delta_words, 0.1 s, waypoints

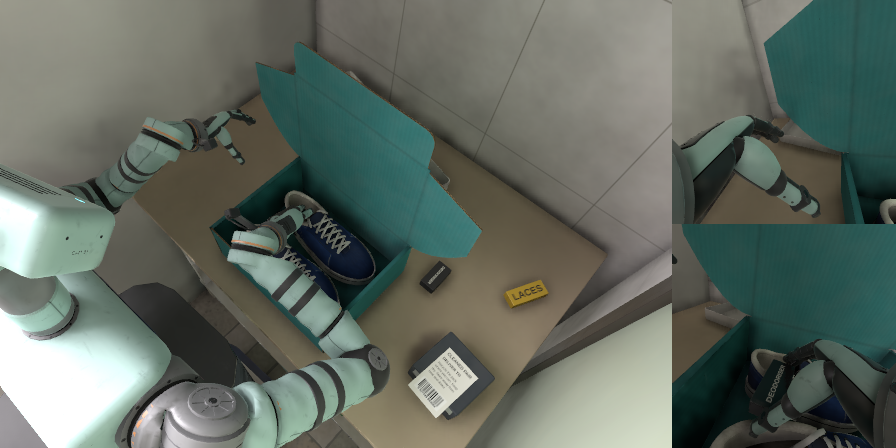R -104 882 504, -21 85 49, 87 -7 50, 81, tips 13 -8 104, 18 87 105, 4 87 105. L -191 791 650, 59 81 4, -14 14 -98, 81, tips 13 11 103, 18 -89 104, 4 -90 105. Base. Camera 990, 1 87 49, 100 -1 0

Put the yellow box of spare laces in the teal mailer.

Rt500500500i500499500m500501500 L near 1 cw 1t500500500i500500500m500500500 B500500500
